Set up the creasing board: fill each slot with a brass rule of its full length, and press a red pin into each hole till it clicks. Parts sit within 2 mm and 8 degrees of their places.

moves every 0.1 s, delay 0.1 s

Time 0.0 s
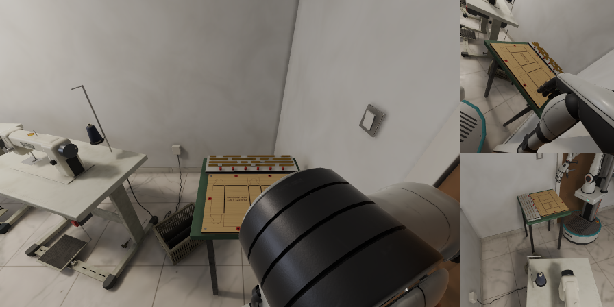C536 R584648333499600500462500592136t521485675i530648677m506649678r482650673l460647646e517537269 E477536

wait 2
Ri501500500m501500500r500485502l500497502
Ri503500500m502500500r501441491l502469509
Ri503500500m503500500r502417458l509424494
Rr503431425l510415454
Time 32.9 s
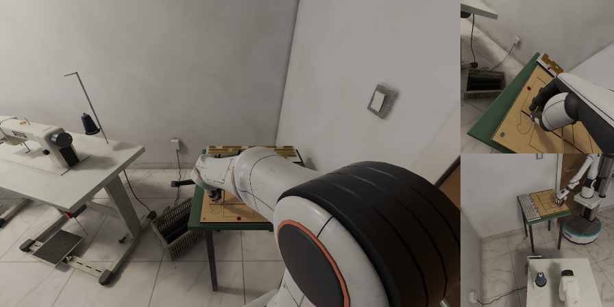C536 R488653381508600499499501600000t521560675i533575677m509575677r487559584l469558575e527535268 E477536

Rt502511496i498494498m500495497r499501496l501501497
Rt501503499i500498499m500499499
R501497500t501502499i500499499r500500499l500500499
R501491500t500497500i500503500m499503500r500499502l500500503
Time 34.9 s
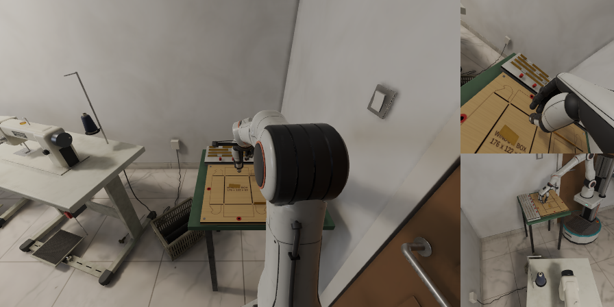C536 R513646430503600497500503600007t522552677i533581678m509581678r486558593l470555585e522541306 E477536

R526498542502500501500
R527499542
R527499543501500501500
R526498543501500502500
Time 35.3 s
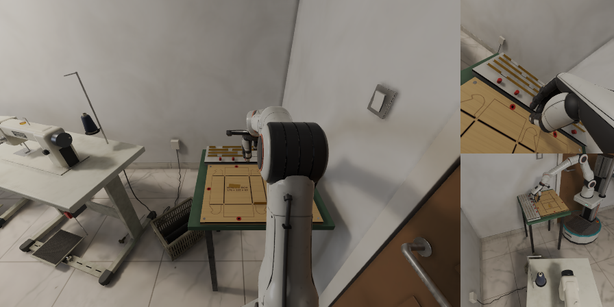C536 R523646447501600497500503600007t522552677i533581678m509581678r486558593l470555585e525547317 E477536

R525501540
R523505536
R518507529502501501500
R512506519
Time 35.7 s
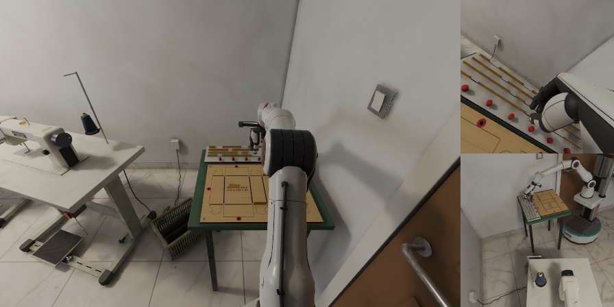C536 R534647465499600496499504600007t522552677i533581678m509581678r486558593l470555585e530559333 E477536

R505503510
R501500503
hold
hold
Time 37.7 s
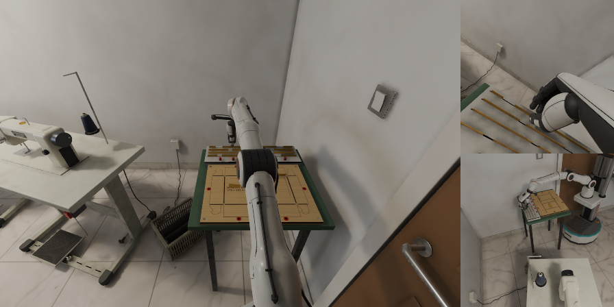C536 R504653482499600497499503600007t522552677i533581678m509581678r486558593l470555585e520585347 E477536

R500510499
R501507499
R501505499
hold
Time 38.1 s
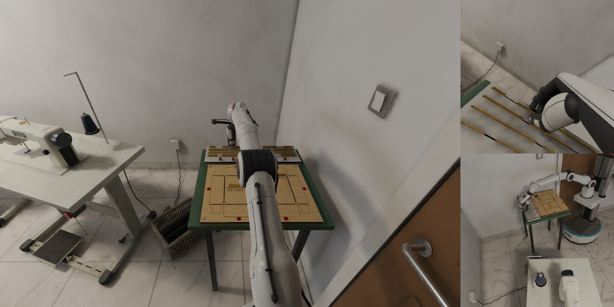C536 R502655485498600498500502600007t522552677i533580678m509581678r486558593l470555585e517583350 E477536

hold
Rt500506500i500495500m500495500
hold
Rt500506500i500494500m500495500
Rt500503498i500498499m500499499
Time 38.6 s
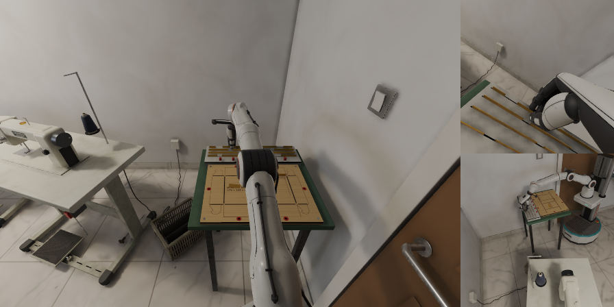C536 R502655485498600498500502600000t522556677i534577679m509577678r486558593l470555585e517583350 E477536

Rt501510496i499496498m500496498r500500498l500501497
Rt501517493i498493496m499494496r500500496l501501496
R500502498t502518493i498492496m499492496r500500496
Ri498492497r500500496l501501496
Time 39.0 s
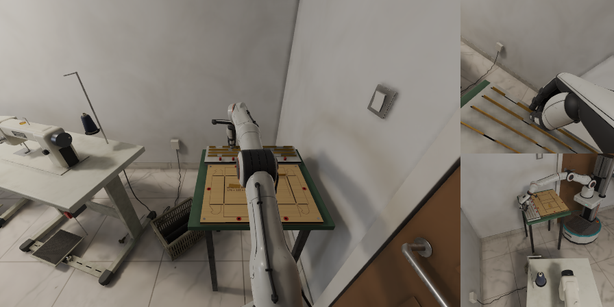C536 R502655485498600498500502600000t522557676i534576678m509576677r486558591l470556582e517583350 E477536

R500499498t502516494r500500496
R500494498r500501496l501501497
R500486499r500501496l500501497
R500477499
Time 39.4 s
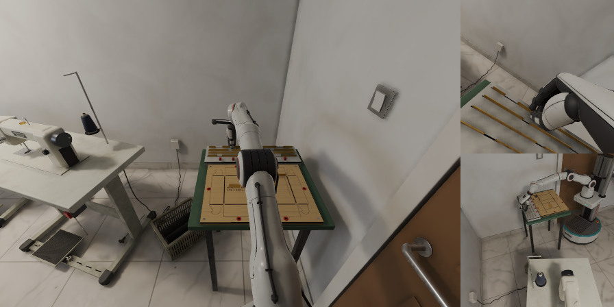C536 R502654485498600498500502600000t522558676i533576678m509576677r486558586l470557578e517583349 E477536

R501476495r499501496l500501497
R501482490
R502489482500500499500r499501497l500501497
R502495472
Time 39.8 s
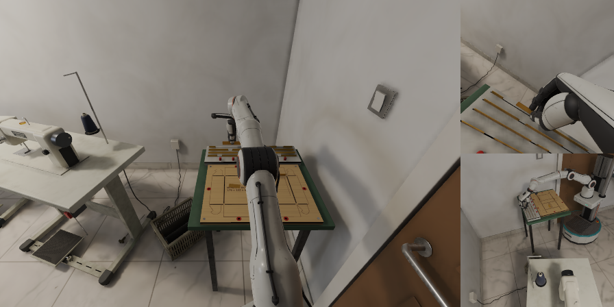C536 R502646483498600498500502600000t522558676i533576678m509576677r486559582l469559575e517579347 E477536

R503498464500500499500r500502498
R504499459
R504499455500500499500
R504499452
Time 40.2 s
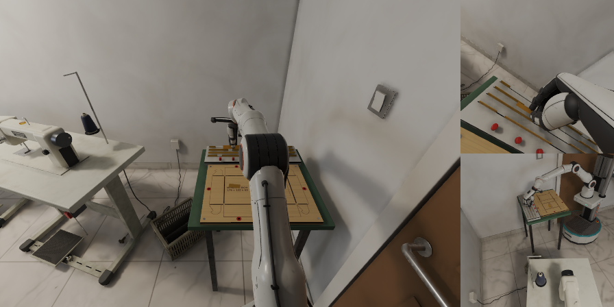C536 R504645469500600499500501600000t522558676i533576678m509576677r486560580l469559573e518561334 E477536

R504500450499500498500
R505501449
R505501449
R505503452499500498500
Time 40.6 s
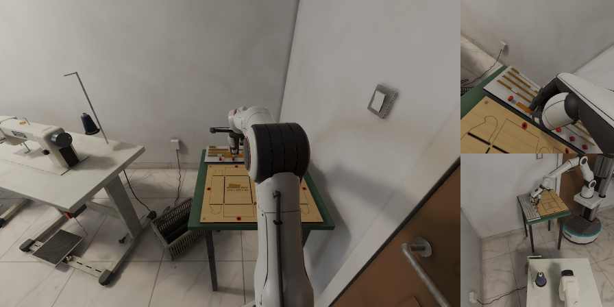C536 R506645448502600500500500600000t522558676i533576678m509576677r486561580l469559573e519546317 E477536

R504505458
R503509469
R502511481
R501511492
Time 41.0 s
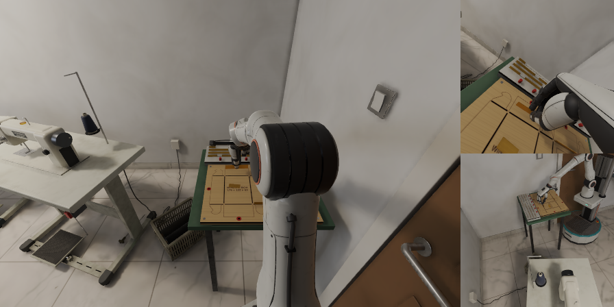C536 R507647430503600501500499600000t522558676i533576678m509576677r486561580l469559573e520539302 E477536

R501508498
R501506499
R500504499
hold
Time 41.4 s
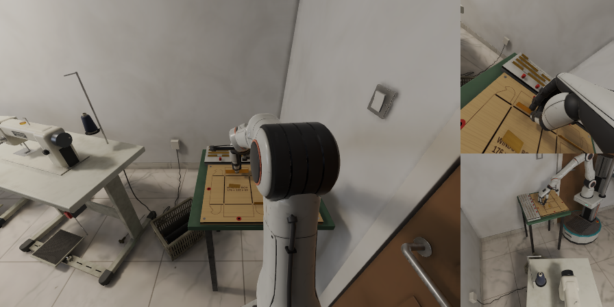C536 R508651428503600499500501600000t522558676i533576678m509576677r486561580l469559573e520539303 E477536

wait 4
R501499499
hold
hold
hold
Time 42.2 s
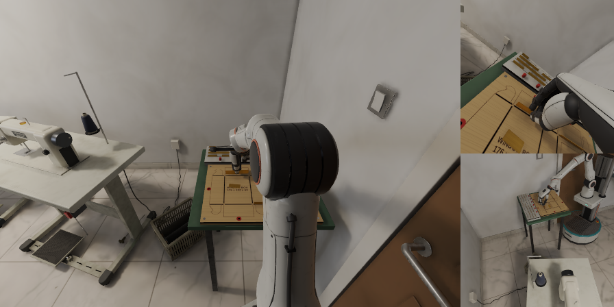C536 R508652428503600499500501600000t522558676i533576678m509576677r486561580l469559573e520540303 E477536

R500500499500499500500t501516495i498491497
R501502500
R501504500
R501504500500499500500
R501503500
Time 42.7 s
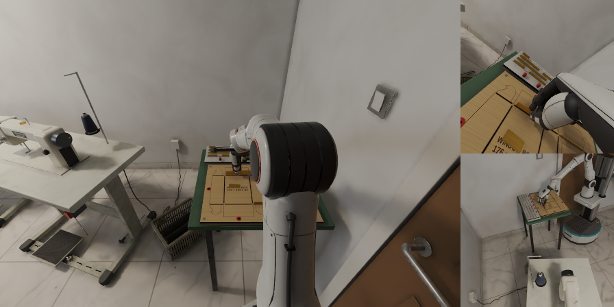C536 R508653428503600499499501600000t521558676i533576678m509576677r486561580l469559573e520540304 E477536

R501502500
R500501498
hold
R499499498
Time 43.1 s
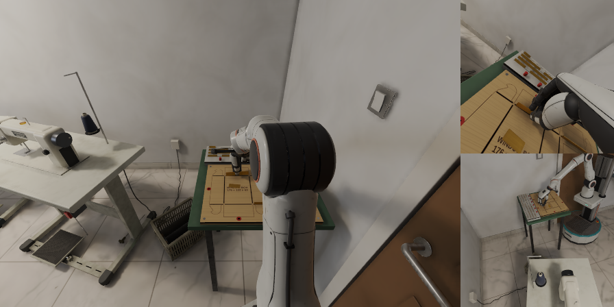C536 R508655428504600499499501600000t521558676i533576678m509576677r486561580l469559573e520540304 E477536

R499500498
R500501498500500501500
R501502499500500503500
R502503500500500504500
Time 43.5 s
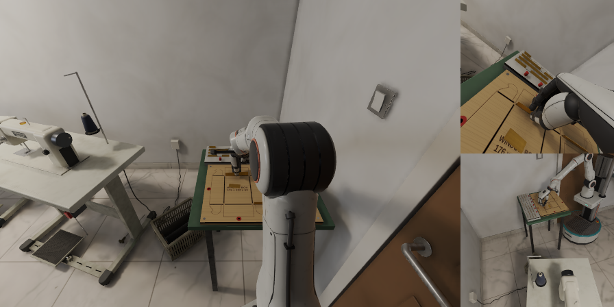C536 R507655427502600499499501600000t521558676i533576678m509576677r486561580l469559573e520540305 E477536

R502504500500500504500
R501504499
R501504499
R500502499
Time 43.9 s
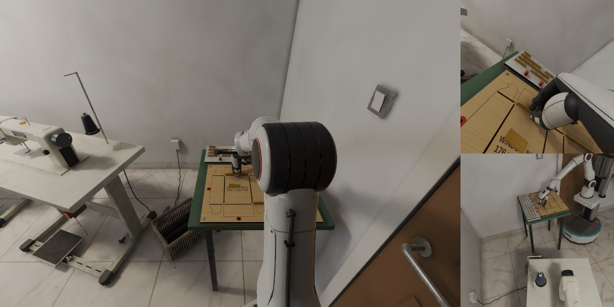C536 R508657428498600499499501600000t521558676i533576678m509576677r486561580l469559573e521541305 E477536

R500499499
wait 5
Rt501515494
Rt501507497i499496498m500497498
Rt500499500i500501500m500501500
hold
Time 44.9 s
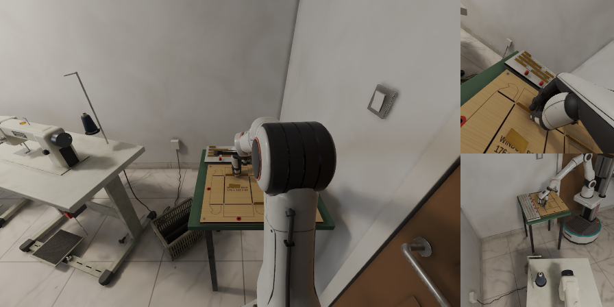C536 R508658428498600499499501600000t521557676i533576678m509576677r486561580l469559573e521541306 E477536

Rt500499500i500502500m500502500
Rt500498500i500502500m500502500
Rt500498500i500502500m500502500
Rt500498500i500502500
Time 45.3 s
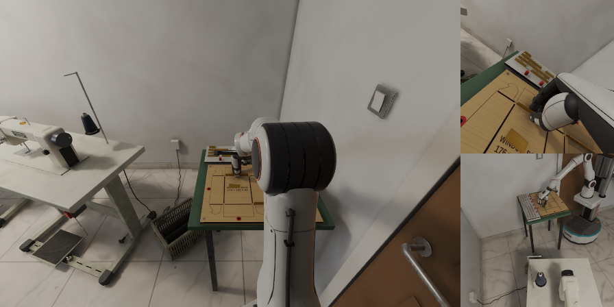C536 R508658428498600499499501600001t521555676i533578678m509578677r486561580l469559573e521541306 E477536

Rt500498500i500501500
R501495499
R501488499
R500483499i500501500r500500504l501498503
